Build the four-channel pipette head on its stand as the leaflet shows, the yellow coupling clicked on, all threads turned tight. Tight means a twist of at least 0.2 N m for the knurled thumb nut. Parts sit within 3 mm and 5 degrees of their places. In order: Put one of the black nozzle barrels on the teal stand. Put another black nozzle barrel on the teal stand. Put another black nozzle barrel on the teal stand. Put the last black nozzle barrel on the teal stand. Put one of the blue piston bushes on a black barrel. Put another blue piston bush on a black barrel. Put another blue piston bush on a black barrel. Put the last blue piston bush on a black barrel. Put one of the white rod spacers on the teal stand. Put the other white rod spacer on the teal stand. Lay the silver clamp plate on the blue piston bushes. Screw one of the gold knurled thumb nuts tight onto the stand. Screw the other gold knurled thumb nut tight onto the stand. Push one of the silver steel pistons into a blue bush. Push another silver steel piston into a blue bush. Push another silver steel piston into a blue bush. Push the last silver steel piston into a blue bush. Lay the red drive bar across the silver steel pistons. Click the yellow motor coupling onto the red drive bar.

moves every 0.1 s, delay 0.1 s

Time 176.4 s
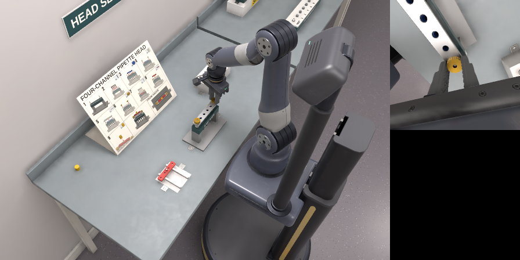C553 R522782505500600500444500583023e560664457

R499500500501556500500
R499500500501556500500
R499500500501555501500
R499500500501541501500
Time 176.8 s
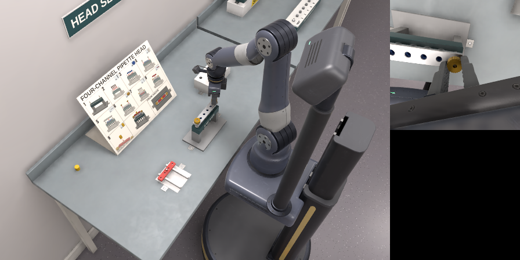C553 R522782504500600500524500597023e560664458

R500500501500519500500
R500500501500505500500
hold
R499500501501499500511
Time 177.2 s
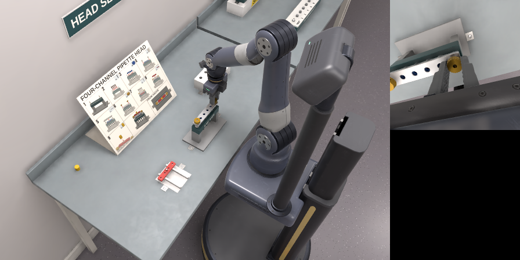C553 R522782504500600500558500581023e560664458

hold
hold
hold
hold
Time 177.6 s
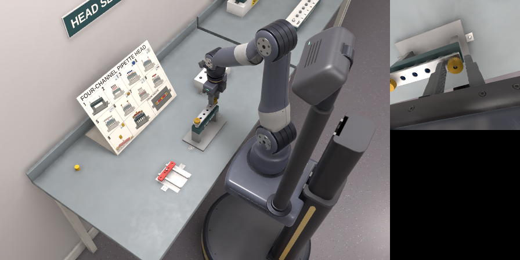C553 R522782505500600500558500582034e559664457

R501499499500485500500
R501499499499463500500
R501500500499449500500
R501500501500446500500
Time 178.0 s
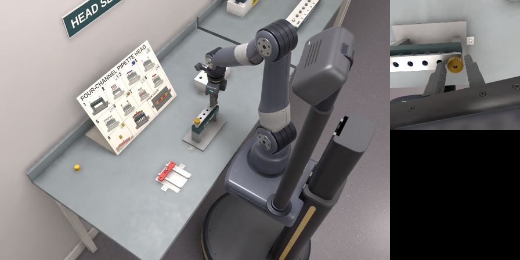C553 R522782504500600500525500597034e560664457

R500500500500444500500
R500500500500445500500
R500500500500444500500
R501499500500444500500
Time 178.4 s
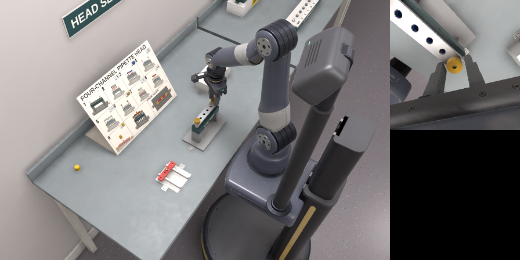C553 R522782505500600500445500584034e560664457

R501499500500445499500
R501500500500445499500
R500500500499444500500
R500500500499445500500
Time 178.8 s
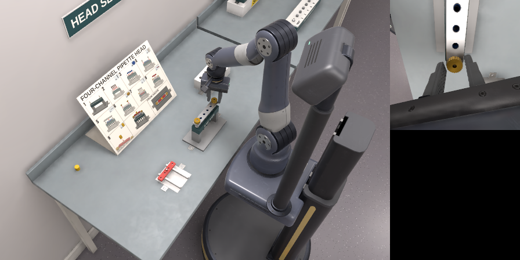C553 R522782505500600500401500515034e560664457

R500500500500445500500
R500500500500444500500
R501500500500444500500
R501500500500444500500
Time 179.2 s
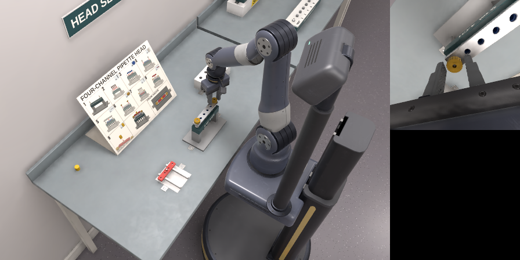C553 R522782505500600500423500436034e560664457

R500499500500445499500
R500499500500445499500
R501500500500445500500
R501500500500445500500
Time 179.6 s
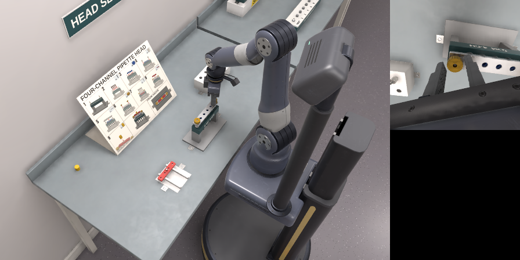C553 R522782505500600500496500400034e559664457

R500500500500445500500
R500500500500445500500
R501500500500459500500
R501499500500482500500
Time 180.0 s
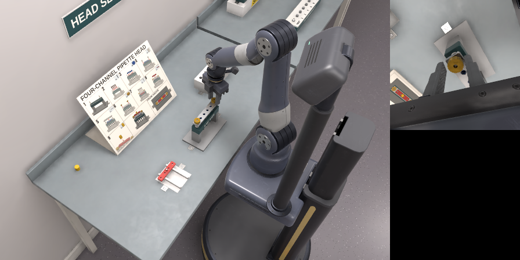C553 R522782505500600500569500428034e560664457

hold
R500500500500499500466
hold
hold
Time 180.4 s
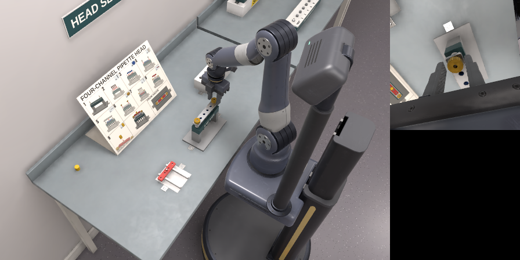C553 R522782505500600500576500435030e560664457

R500499500500501500500
hold
R500499500500515500500
R500500500500537500500
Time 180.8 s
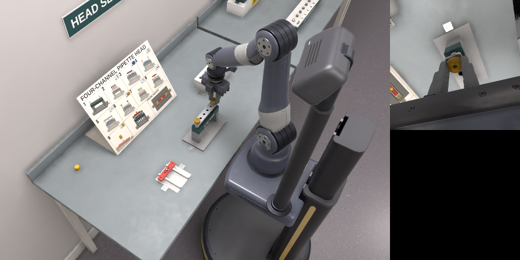C553 R522782504500600500573500432023e560664457

R500500500500551500500
R500500500500554500500
R500500500501555500500
R500500500501556500500
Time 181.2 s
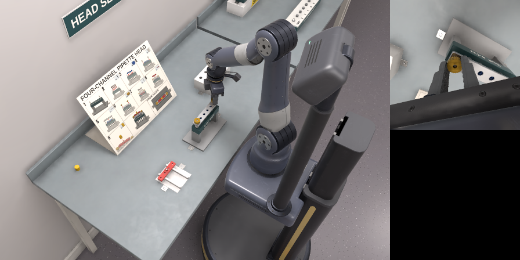C553 R522782504500600500507500400023e559664458

R500500500501555501500
R500500500501555501500
R500500500500556500500
R500500500500555500500
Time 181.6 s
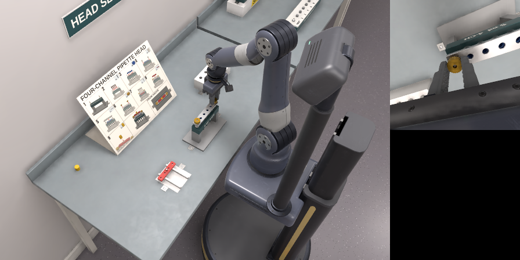C553 R522782505500600500431500428023e560664457

R500500500500556500500
R500500500500556500500
R500500500501556501500
R500500500501556501500
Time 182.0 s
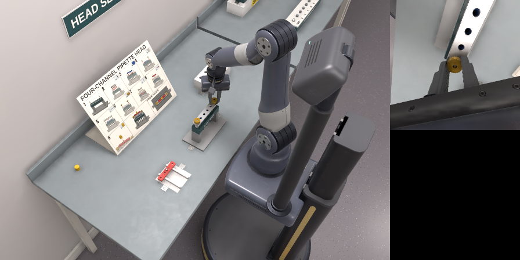C553 R522782505500600500400500503023e559664458

R500500500500556500500
R500500500500555500500
R500500500501556501500
R500500500501556501500
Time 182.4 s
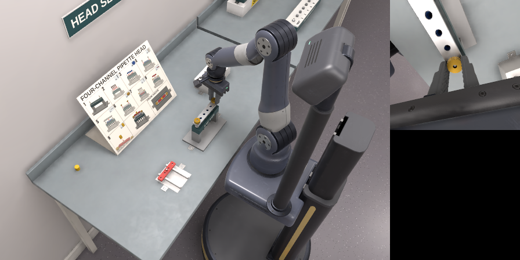C553 R522782505500600500435500576023e559664458

R500500500501556500500
R500500500501556500500
R500500500501556501500
R500500500501555501500
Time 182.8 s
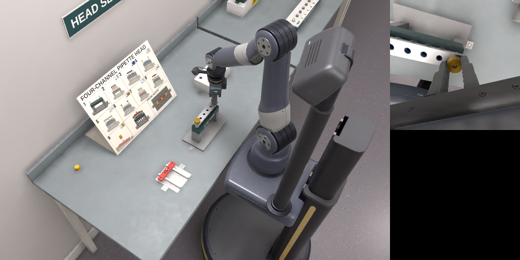C553 R522782504500600500515500599023e559664458

R500499500501540500500
R500499500500518500500
hold
hold
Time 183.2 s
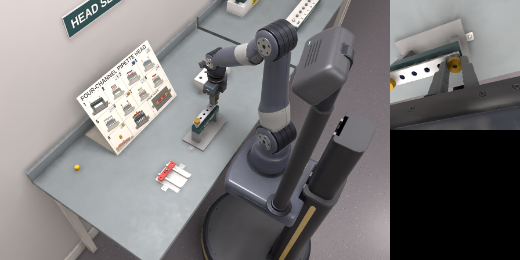C553 R522782504500600500558500582023e560664458

R500499500500500500511
hold
hold
R500500500
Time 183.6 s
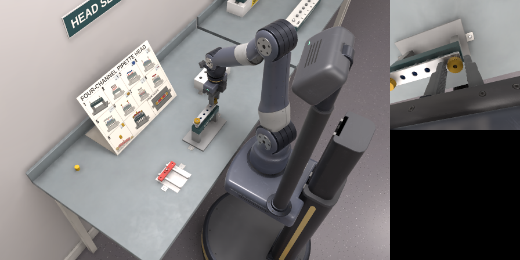C553 R522782504500600500558500582034e560664458

R500500500500495500500
R501500500500474500500
R501500500500454500500
R501500500500446500500
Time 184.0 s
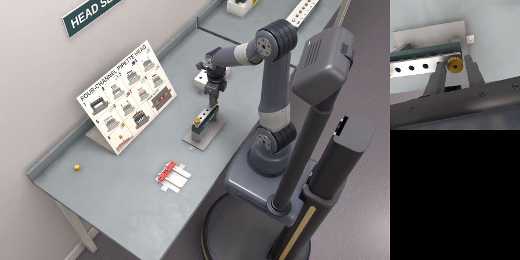C553 R522782505500600500535500594034e559664458

R500500500500445500500
R500500500500445500500
R501500500500444500500
R501500500500444500500
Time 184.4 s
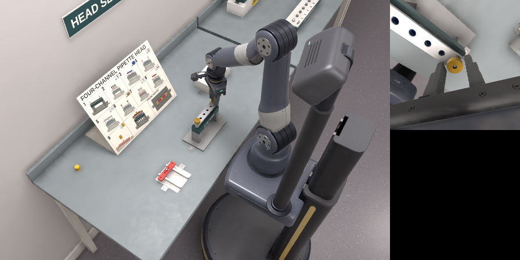C553 R522782505500600500454500589034e559664457

R500499500500444499500
R500499500500445499500
R501500500500445500500
R501500500499444500500
